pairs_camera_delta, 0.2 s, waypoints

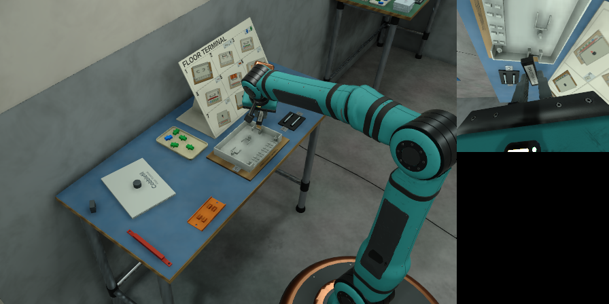R 114 -132 1468, 10 35 93, -97 -16 17, 19. Camera 1010, 0 -73 -69

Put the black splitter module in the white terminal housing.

position x=-46 y=+37 z=-29 rotation rx=-0.5 ry=+11.3 rz=+10.6 grip=-8
